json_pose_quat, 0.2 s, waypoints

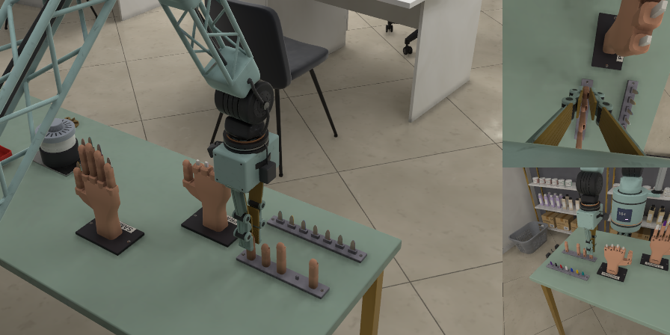R 750 -41 911, 0 0 -100, 100 0 0, 16. Camera -165 -738 1869, 66 50 -56, 58 -81 -3
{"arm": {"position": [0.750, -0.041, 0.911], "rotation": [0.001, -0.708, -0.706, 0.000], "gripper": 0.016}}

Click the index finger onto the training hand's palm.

{"arm": {"position": [0.750, -0.041, 0.914], "gripper": 0.008}}
